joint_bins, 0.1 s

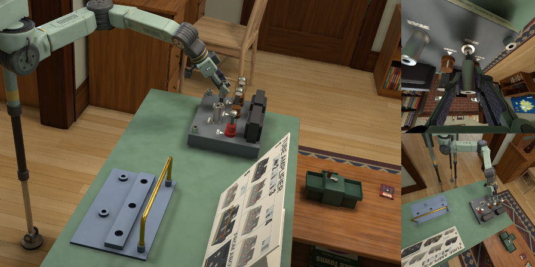R joints -70 99 86 94 112 67 128, 865 269 136, 59 25 -76, -38 92 1, 24. Torso joints 619. Base. Camera 1063 -1277 960, -14 82 -55, 97 24 11

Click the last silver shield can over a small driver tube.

128 126 130 129 131 126 126 1 128 128 128 128
